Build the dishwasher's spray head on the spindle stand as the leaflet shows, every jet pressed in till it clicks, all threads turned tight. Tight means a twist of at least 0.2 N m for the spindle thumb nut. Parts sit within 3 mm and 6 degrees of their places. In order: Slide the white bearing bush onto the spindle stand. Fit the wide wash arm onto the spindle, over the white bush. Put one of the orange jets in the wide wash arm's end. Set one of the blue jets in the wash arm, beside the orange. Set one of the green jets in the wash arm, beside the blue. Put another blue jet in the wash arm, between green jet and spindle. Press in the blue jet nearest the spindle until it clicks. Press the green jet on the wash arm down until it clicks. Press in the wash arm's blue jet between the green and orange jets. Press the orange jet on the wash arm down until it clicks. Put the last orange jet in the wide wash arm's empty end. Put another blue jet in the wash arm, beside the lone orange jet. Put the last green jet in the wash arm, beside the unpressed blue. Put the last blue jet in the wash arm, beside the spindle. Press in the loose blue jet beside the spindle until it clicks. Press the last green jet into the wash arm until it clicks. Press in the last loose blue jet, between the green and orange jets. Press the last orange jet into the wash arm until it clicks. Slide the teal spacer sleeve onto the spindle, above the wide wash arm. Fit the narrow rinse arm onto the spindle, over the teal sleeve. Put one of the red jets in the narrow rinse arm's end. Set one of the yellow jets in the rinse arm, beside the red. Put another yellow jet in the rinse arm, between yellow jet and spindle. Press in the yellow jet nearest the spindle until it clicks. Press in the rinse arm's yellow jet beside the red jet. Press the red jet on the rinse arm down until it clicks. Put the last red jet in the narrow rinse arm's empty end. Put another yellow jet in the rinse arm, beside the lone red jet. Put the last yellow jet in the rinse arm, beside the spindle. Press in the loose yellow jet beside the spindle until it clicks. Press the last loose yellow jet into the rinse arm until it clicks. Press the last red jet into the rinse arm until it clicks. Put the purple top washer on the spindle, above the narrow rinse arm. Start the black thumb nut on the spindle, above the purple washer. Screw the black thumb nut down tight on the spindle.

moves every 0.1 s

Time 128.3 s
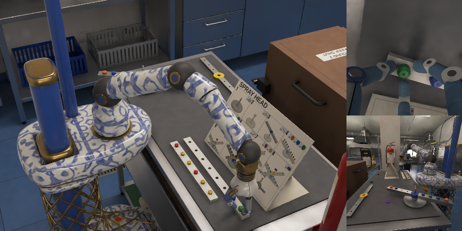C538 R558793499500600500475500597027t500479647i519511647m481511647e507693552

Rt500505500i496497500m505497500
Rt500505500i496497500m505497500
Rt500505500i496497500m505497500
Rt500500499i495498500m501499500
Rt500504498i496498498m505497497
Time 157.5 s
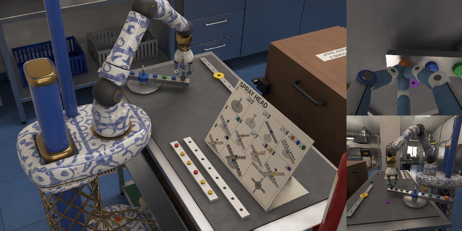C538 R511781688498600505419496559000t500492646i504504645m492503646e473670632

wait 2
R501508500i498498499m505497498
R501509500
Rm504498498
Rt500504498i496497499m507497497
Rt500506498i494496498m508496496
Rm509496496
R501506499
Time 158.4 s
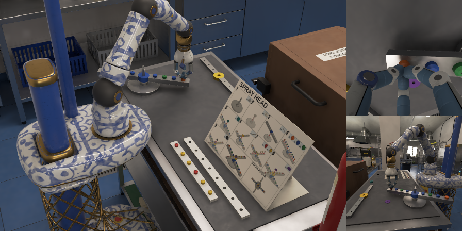C538 R512781689499600505419496559000t500492646i505504645m492503647e473670632

R501500499i493495498
R500493499t500506497
R499486499i493495497m509495495
R498481500t500507497i491494495m511495495
R496475500t500508496m511495494
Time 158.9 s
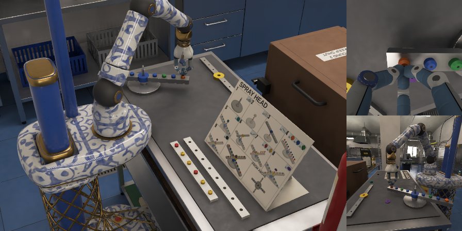C538 R511774688498600505419496559000t500492647i505503647m493503647e471668630

R495480500
R497490500t500508496
hold
Rt500504498i495497497m506497497
R508498496500501500500t500502499i497498498m504499498
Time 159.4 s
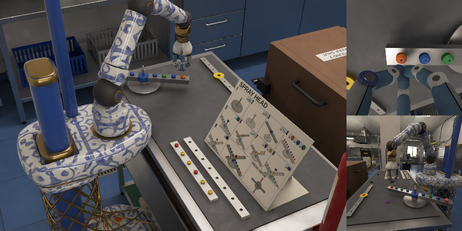C538 R510770688498600505419496559000t500492647i505503647m493503647e470665628

R524496489500503500500t500492500i507503500m494504499
R537495482500506500500t500484499i519510500m483510499
R543496480500510500500t500481499i522512500m479513499
R544498479500513500500t500482500m483510500
R543500480499516499500t500490500m492506500
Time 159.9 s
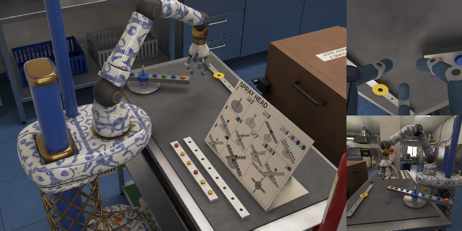C538 R531768679499600505430496572044t500470646i526515647m473515646e477668626

R542501481499517499500
R537502483500517499500
R536503483500518499500
R534503483500518499500
R533504484500517499500
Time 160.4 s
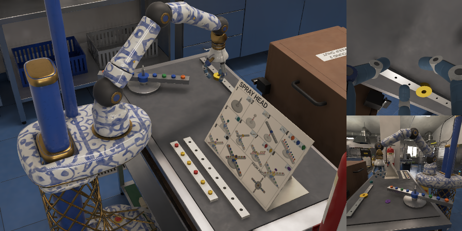C538 R551770669501600504457497590048t500468646i528516647m472516646e486674626

R533506484500517499500
R533507485500517499500
R533507485500517499500
R534508484501518499500
R537510483501518498500
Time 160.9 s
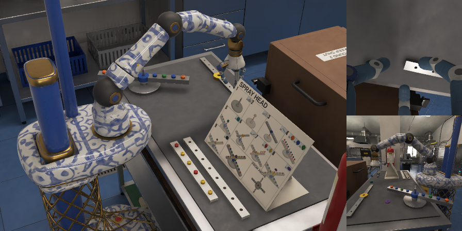C538 R569774661503600503489497599048t500468646i528516647m472516646e496683626

R539513482500516498500
R540516482501515499500
R538516483501512499500
R533516485500507499500
R523512489500504499500
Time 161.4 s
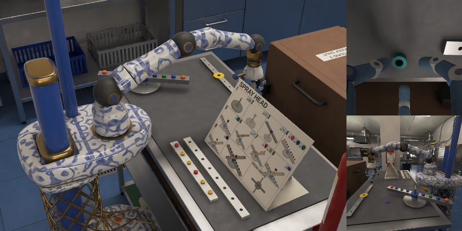C538 R588782652504600502510498599048t500468646i528516647m472516646e509702623

R511506495
R503501499
hold
R500500500
R501504501
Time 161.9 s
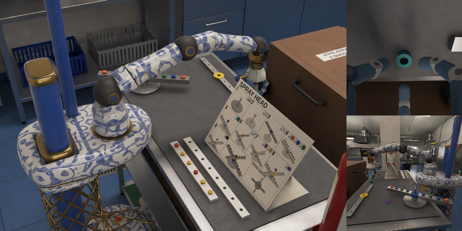C538 R590783651505600502511497599048t500468646i528516647m472516646e511706622

R503514502
R504520502
R503518500
R501513500
R500511500
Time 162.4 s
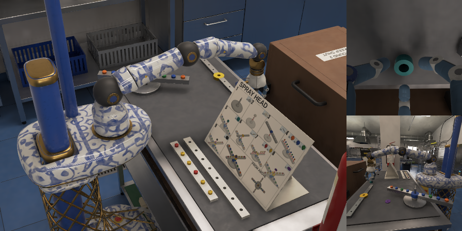C538 R591791652505600502511497599048t500468646i528516647m472516646e513713622

R500512500
R500512500
R500509500
R500504500
hold
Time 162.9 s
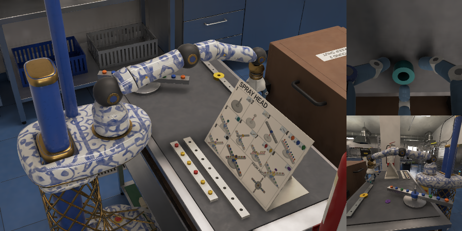C538 R591796652505600502511497599048t500468646i528516647m472516646e514715622

hold
Rt500501500i498499500m501499500
Rt500504500i496498500m503498500
Ri496498500
Rt500504500i496498500m503498500
Rt500504500i496498500m504498500
Rt500504500i496498500m503498500
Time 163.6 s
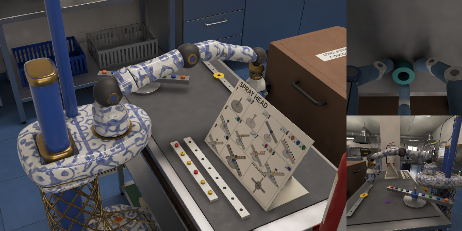C538 R591796652505600502511497599037t500474646i523513647m477514646e514715622

Rt500504500i496498500m504498500
Rt500504500i496498500m504498500
Rt500504500i496497500m504498500
Rt500504500i496497500m504498500
Rt500501500i498499499m501499500
Rt500504498i493496496m506496497
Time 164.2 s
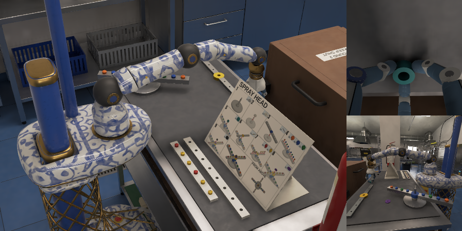C538 R591796652505600502511497599028t500478647i519511647m481512647e514715622

Rt500508496i488493494m511493494
Rt500511495i487492493m513492493
R500499500
R500495500t500510496
R500489500i488493494
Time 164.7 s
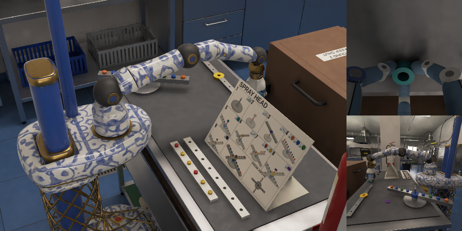C538 R591795652505600502511497599025t500479646i517510646m482511646e514715622

R499483499
R498477499
R497475498
R496474498
R497483499
